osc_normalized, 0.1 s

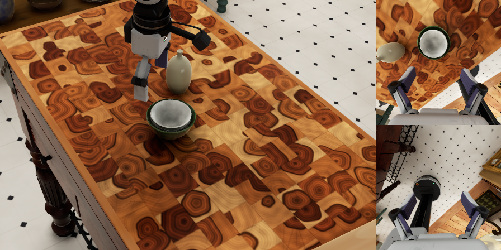R 564 -247 268, 0 0 -100, 0 -100 0, 96. L 569 467 139, 0 0 -100, 0 -100 0, 96. Camera 817 -175 717, -18 68 -71, 95 31 6

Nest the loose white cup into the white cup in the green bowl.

done
